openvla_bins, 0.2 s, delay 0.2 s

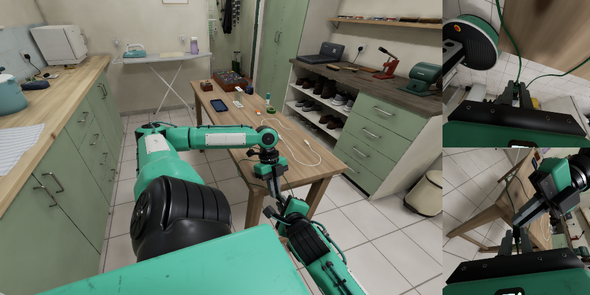R 204 183 641, 0 -20 98, 32 -93 -19, 17. L 194 162 674, 22 95 22, 88 -29 37, 13. Camera 567, 0 -80 -60

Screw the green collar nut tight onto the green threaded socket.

130 127 129 88 98 201 28 128 128 128 128 128 128 0
